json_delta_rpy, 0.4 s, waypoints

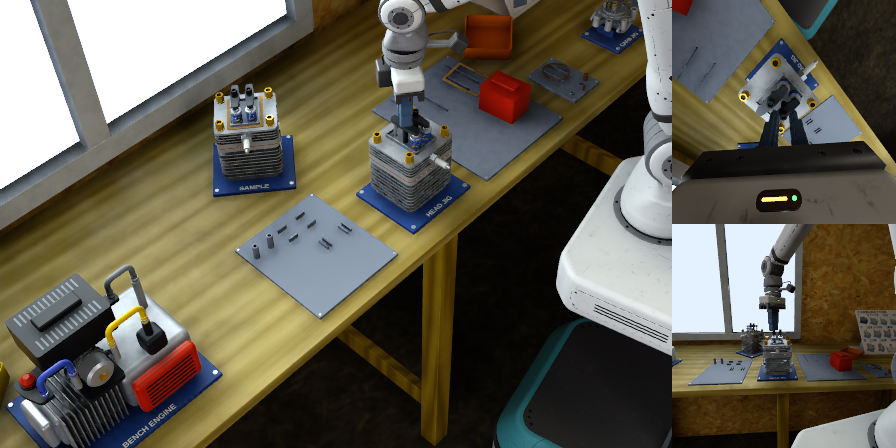R 475 175 188, 0 0 -100, -64 76 0, 14. Base. Camera -150 1203 1247, 41 -53 -74, -83 -56 -6

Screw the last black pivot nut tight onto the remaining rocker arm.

{"arm": {"position": {"x": -0.4, "y": 0.1, "z": -0.6}, "rotation": {"roll": 0.0, "pitch": 0.0, "yaw": 35.3}}}
